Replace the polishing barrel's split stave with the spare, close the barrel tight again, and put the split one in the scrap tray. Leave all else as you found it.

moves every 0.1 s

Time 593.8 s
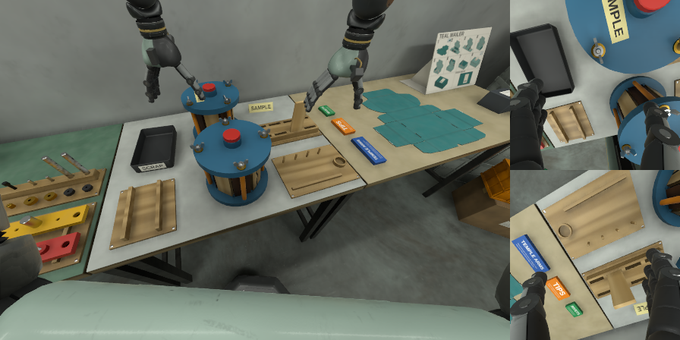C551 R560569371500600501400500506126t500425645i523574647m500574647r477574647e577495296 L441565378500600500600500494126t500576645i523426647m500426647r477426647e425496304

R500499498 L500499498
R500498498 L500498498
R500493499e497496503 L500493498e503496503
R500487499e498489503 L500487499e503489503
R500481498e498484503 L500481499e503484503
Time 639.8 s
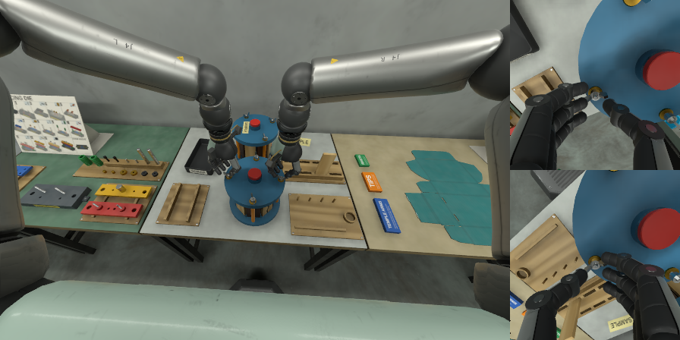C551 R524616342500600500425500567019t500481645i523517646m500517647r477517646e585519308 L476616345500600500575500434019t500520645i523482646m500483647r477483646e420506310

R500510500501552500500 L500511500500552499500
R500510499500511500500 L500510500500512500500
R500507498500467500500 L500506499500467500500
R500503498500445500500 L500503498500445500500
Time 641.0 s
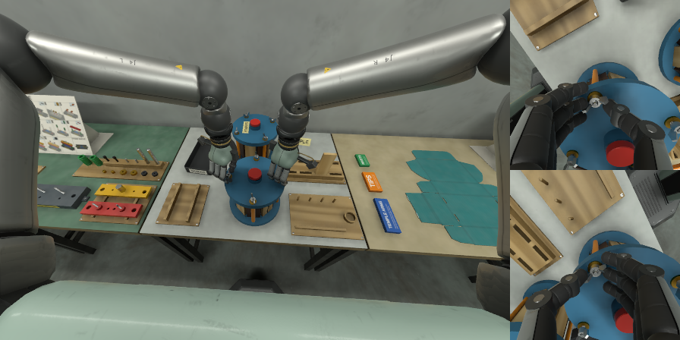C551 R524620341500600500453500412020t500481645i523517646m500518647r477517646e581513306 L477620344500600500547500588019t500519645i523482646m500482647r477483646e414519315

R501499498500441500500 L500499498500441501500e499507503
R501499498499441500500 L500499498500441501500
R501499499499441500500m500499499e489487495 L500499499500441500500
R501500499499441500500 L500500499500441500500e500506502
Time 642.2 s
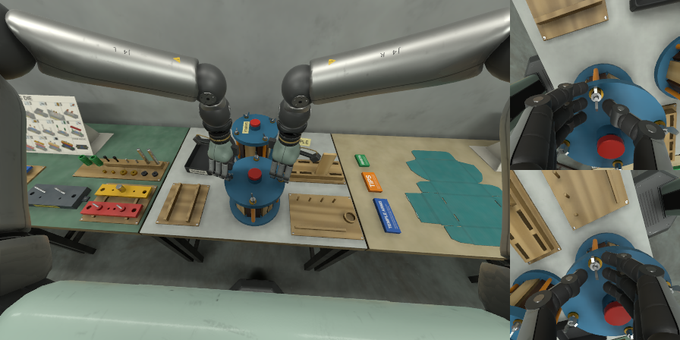C551 R524615341500600500450500414019t500481645i523517646m500517647r477517646e582512306 L476616344500600500550500587019t500519645i523482646m500482647r477483646e416513313

R500496499501555500500e505511504 L500495500501555500500
R501497499500536500500e502507503 L500497500501536500500
hold
hold
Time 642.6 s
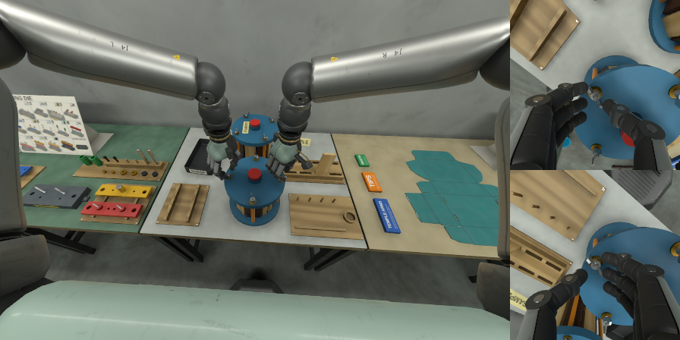C551 R524615341500600500418500443019t500481645i523517646m500517647r477517646e584515307 L476615344500600500581500558019t500519645i523482646m500482647r477483646e417510311

L500499498500500500500
R500499499500504500500 L500499498500504500500
R500499499501525500500 L501499499500524500500
R500500499501547500500 L501499499500546500500
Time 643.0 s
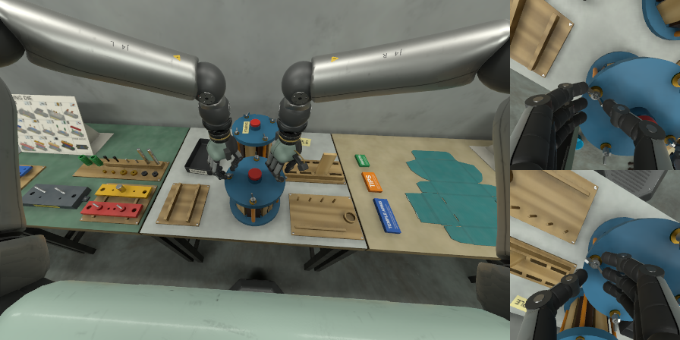C551 R524615342500600500406500465019t500481645i523517646m500517647r477517646e584516307 L477615344500600500593500536019t500519645i523482646m500482647r477483646e418509311

R501500499500557500500e502511504 L500499500500557500500
R501500499500558500500e498501501 L500500500500559500500
R500500499501560500500 L500500499500560500500e504499500
R499502499501559500500 L500502498500559500500
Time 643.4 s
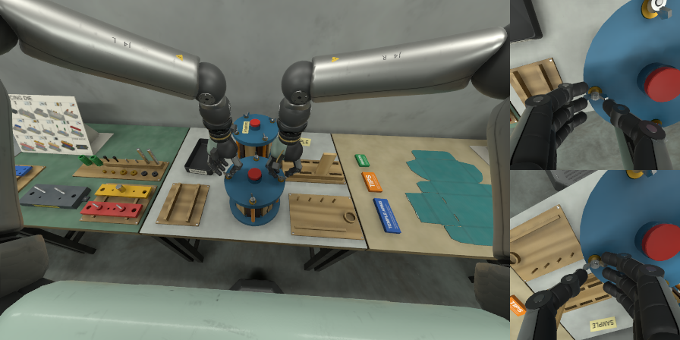C551 R524615342500600500413500549019t500481645i523517646m500517647r477517646e585518308 L476615344500600500588500452019t500519645i523482646m500482647r477483646e420506310

R500507499500559500500 L500507499500559500500e500508505
R501510500500552500500 L500510500500552500500
R501510499500510500500 L500510500500510500500
R500507499500466500500 L500507499500466500500
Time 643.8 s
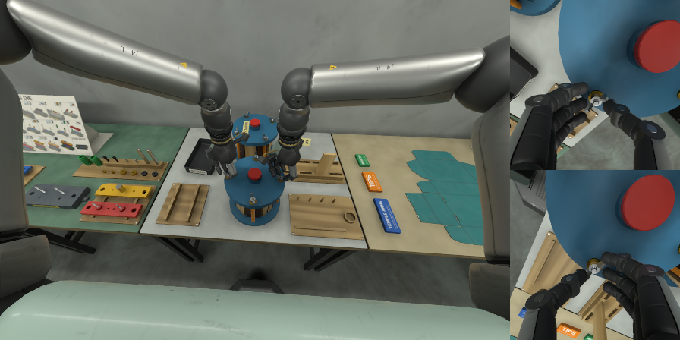C551 R524619342500600500438500579019t500481645i523517646m500517647r477517646e586524310 L476619344499600500562500422019t500520645i523482646m500482647r477483646e420508311

R499503498500445500500 L500503497500445500500
R499500499500440500500e494489498 L500500499501441500500
R500499499500441500500 L500500499501441500500
R501500499500440500500m500500499e494487497 L500500499500440500500t500499500e495511504
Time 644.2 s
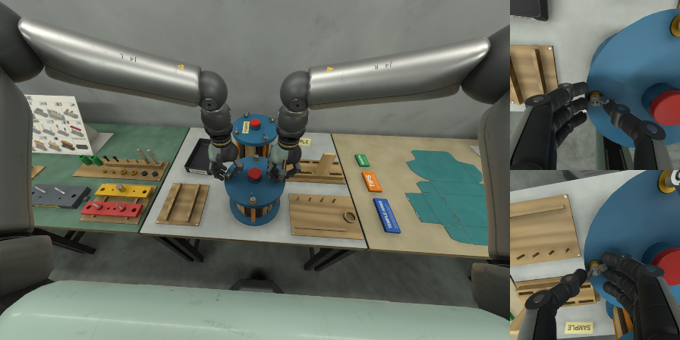C551 R524619342500600500400500504020t500481645i523517646m500518647r477517646e585520309 L476620344500600500600500497020t500520645i523482646m500482647r477483646e416515314

R500500499499441500500 L500499499500441500500
R500499499499440500500 L500499499500440500500
R500499498500441500500e493488496 L500500499500441500500e498510503
R501499498500439500500 L500500499500439501500e500505502
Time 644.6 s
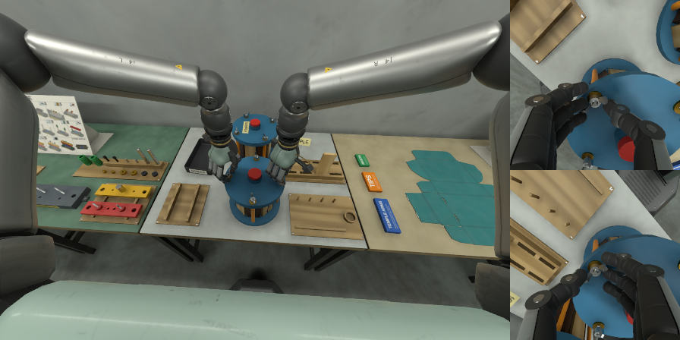C551 R524619341500600500426500432020t500481645i523517646m500518646r477517646e582515307 L477620344500600500573500568020t500520645i523482646m500482647r477483646e414519315

R501499498499440500500 L500499498500440501500t500498500
R501499498499440500500e491488497 L500499498500440500500
R501499499499441500500m500499500 L500499498500441500500
R501499499499440500500 L500499498500440500500t500498500e502504502
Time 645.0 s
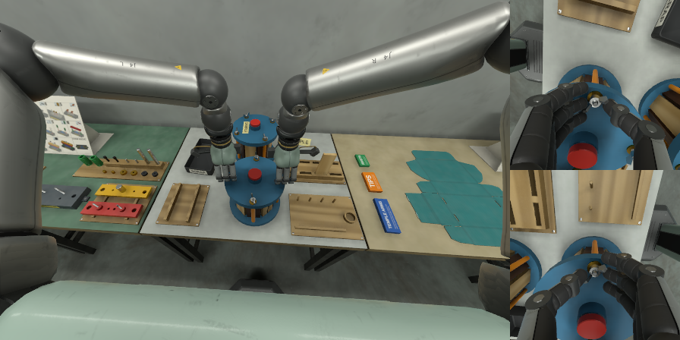C551 R524620341500600500506500400020t500481645i523517646m500518646r477517646e579509305 L477620344500600500493500600020t500520645i523482646m500482647r477483646e413523316

R501499499500441500500e489487495 L500499499500441500500e503498500
R502499499500449501500 L501499499500449500500
R501497499500490500500m500499500e508511504 L501498498500489500500
R500495499500534500500m500499500 L500495498500534500500e504491498
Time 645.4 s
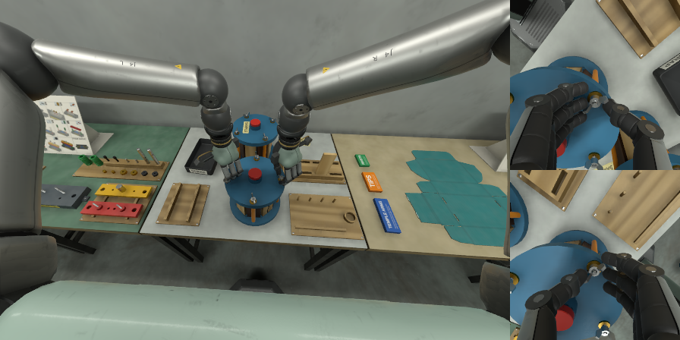C551 R525619342500600500554500416019t500481645i523517646m500517646r477517646e578507305 L477619344500600500446500584019t500519645i523482646m500482647r477483646e413522316

R500494499501555500500 L501493499500555500500e505485496
R500492498501559500500 L501491499500560500500t500499500
R500492498501559500500 L499492498500559500500t500501500
R499492499500559500500m500501500 L499492499500559500500
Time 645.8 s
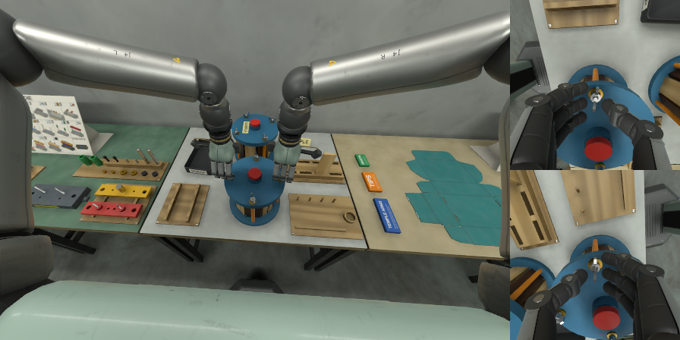C551 R524616341500600500469500405018t500481645i523517646m500517646r477517646e583513306 L476616344500600500530500595018t500518645i523482646m500482647r477483646e414516314

R499494499500548500500 L500495499500548500500
R500498499500525500500 L501497499500525500500
hold
hold
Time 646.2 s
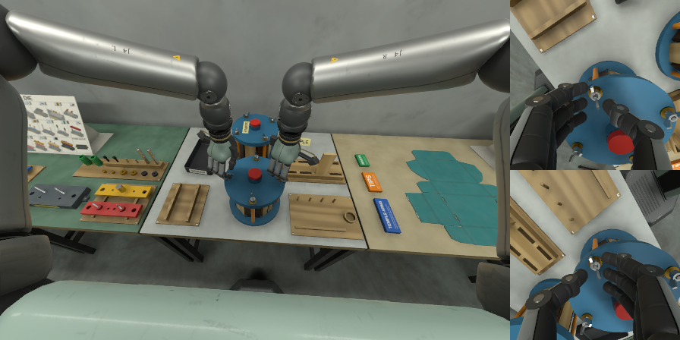C551 R524615341500600500440500420019t500481645i523517646m500518646r477517646e584515307 L477615344500600500560500580019t500519645i523482646m500482647r477483646e415514313

R500498499500521500500 L499498499500521500500
R500498499501542500500 L499498500500542499500
R500499499501550500500e501507503 L500498500500550499500
R500499499500551500500e497500501 L501499499500551500500
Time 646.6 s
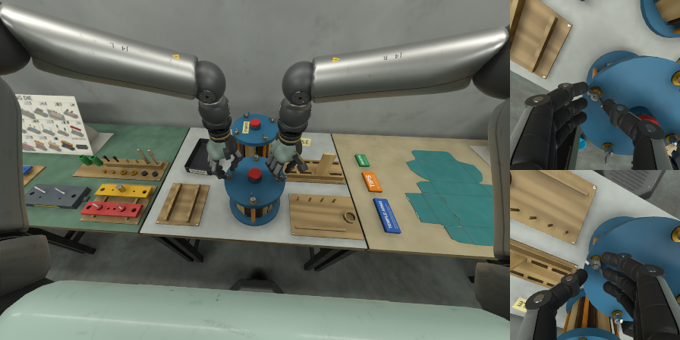C551 R524615342500600500406500467019t500481645i523517646m500518646r477517646e585518308 L476615344500600500594500534019t500519645i523482646m500482647r477483646e416512312

R500499499500554500500e497501501 L500499499501554500500
R500500499500557500500e498501501 L500499499500557500500e509488496
R500501499501560500500e498501501 L500500500500560500500
R500502500501560500500 L501503500500560499500e504499501
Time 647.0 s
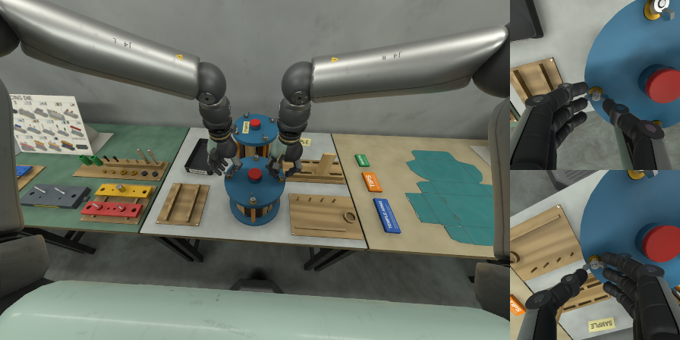C551 R524615342500600500413500549019t500481645i523517646m500518646r477517646e585517308 L476615345500600500588500452019t500519645i523482646m500482647r477483646e420506310

R501507499500560500500e504521507 L501507499500561499500
R501510499500552500500 L500510499500552500500
R500510499500511500500 L500509499500510500500
R500507499500467500500 L500507498500466500500
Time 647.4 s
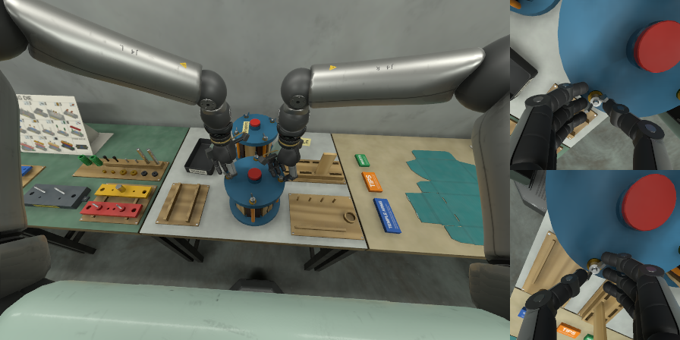C551 R524619342500600500438500579019t500481645i523517646m500518646r477517646e586524310 L476619344500600499562500422019t500519645i523482646m500482647r477483646e420507311

R499502498500445500500e494491499 L499503498501445500500
R499500499500441500500 L499500499501441500500
R500500500500441500500e494488497 L500500499500441500500
R501499500500440501500 L500500500499440500500t500499499
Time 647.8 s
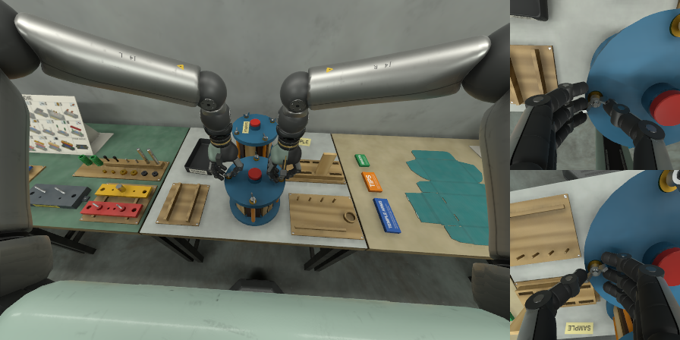C551 R524619342500600500400500504020t500481645i523517646m500518647r477517646e584520309 L476620345500600500600500497020t500520645i523482646m500482647r477483646e417513313

R500499499499440500500e494488497 L500500499500441501500
R500499499499440500500 L500499499500440501500t500498499
R500499498500441500500m500499500e492486496 L499499499500441500500
R500500498500440500500 L499499499500440500500e498507502
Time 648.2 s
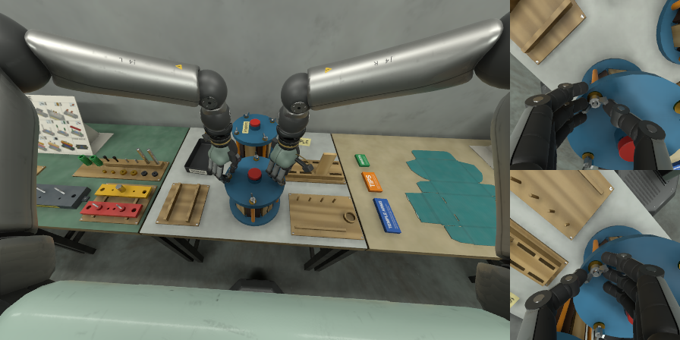C551 R524619342500600500435500424020t500481645i523517646m500518647r477517646e582514307 L476620344500600500565500576019t500519645i523482646m500482647r477483646e414519315

R501499498500440500500 L500499498500440501500
R501499498499441500500m500498500 L500499498500441501500e500507503
R501499498499440500500 L500499499500440500500
R501499499500441500500e489487495 L500499499500441500500
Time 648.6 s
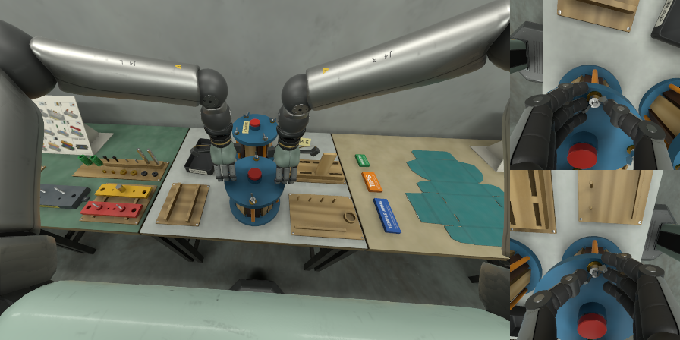C551 R524619341500600500517500401019t500481645i523517646m500518647r477517646e578509305 L476619344500600500483500598019t500519645i523482646m500482647r477483646e413522315

R501500499500440500500 L500500499500440500500
R501499499500449500500 L500499499500449500500
R501497499500489500500e505506503 L501497498500489500500
R501495499500533500500 L501495498500533500500t500499500
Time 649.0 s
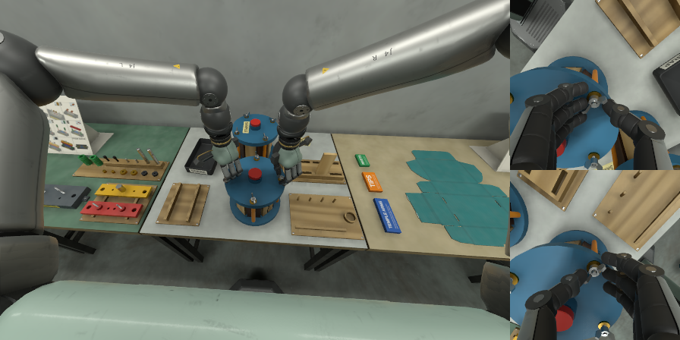C551 R525619341500600500560500420019t500481645i523517646m500517647r477517646e577506304 L477619344500600500440500580019t500519645i523482646m500482647r477483646e412525316

R501493499500555500500 L501493499500555500500
R500492499501560500500m500501500 L500492499500560500500
R499492498501560500500e507510504 L500491499501560500500t500501501
R499492499501559500500e505509503 L500492499501559500500
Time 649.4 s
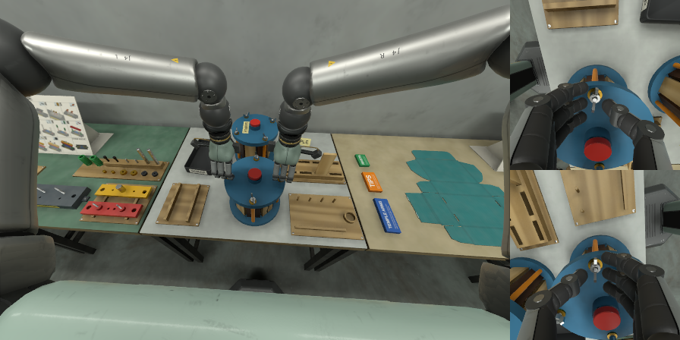C551 R525616341500600500479500402019t500481645i523517646m500517647r477517646e582511305 L476616344500600500520500598018t500518645i523482646m500482647r477483646e413520315

R499494499500559500500e504510504 L500494499500559500500t500501500
R500496499500559500500e504511504 L500496499500559500500
R500497500501559500500e502507503 L500497499500559500500
R500499499501560500500 L500499499500560500500
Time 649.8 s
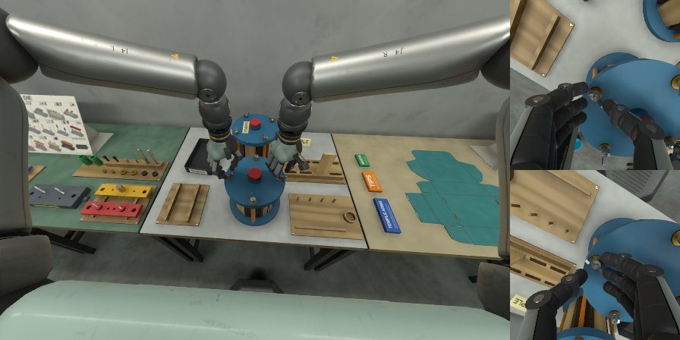C551 R524614342500600500407500464019t500481645i523517646m500518647r477517646e584514306 L476615344500600500593500537019t500519645i523482646m500482647r477483646e415515313

R500499499500559500500e502510504 L500499499500559500500e507488497
R501500499500559500500 L500499499500559499500
R500500499501559500500e499503502 L500500499500560499500
R500503499501559500500e498503502 L501502499500559500500
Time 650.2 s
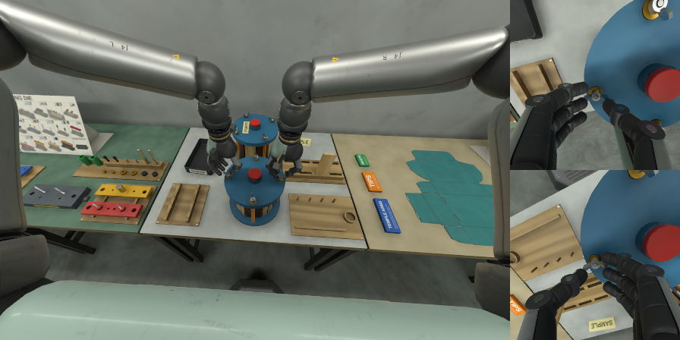C551 R524615342500600501413500549019t500481645i523517646m500518647r477517646e585518308 L476615345500600500587500451019t500519645i523482646m500482647r477483646e417510311

R500506499500560500500 L501507499500560500500
R501510499500551500500 L500510500500551500500
R501510500500511500500e498507503 L500509500500511500500
R500507499500466500500e494495500 L500506499501466500500e498510505
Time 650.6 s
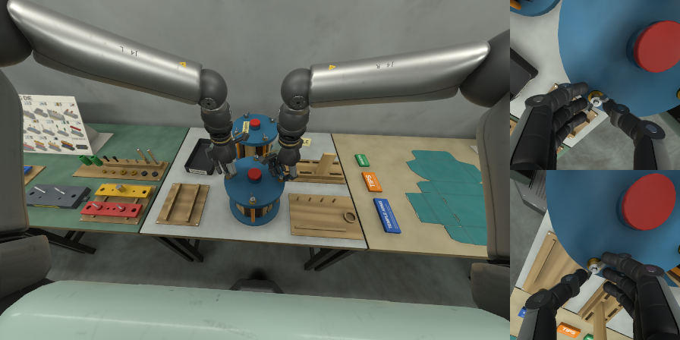C551 R524619342500600500439500579019t500481645i523517646m500518647r477517646e585522309 L476619345500600500561500421019t500520645i523482646m500482647r477483646e419509311

R499503498500445500500e494491499 L499503498501444500500e494513505
R499500498500440500500 L499501498500440500500
R500500499500440500500 L500501499500440500500t500499500
R500500500499439500500 L500500500500439500500
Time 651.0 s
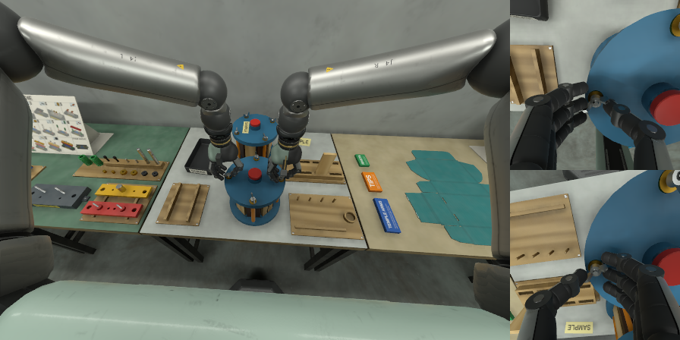C551 R524619342500600500400500503020t500481645i523517646m500518647r477517646e584518308 L476620345500600500600500498020t500520645i523482646m500482647r477483646e416515314

R500499499499441500500 L500499499500441500500e497511504
R500499499500441500500 L500499499500441500500
R501499498500440501500m500499499 L500499498500440501500t500499500e499509504
R501499499499440500500 L500499499500440501500e500507503
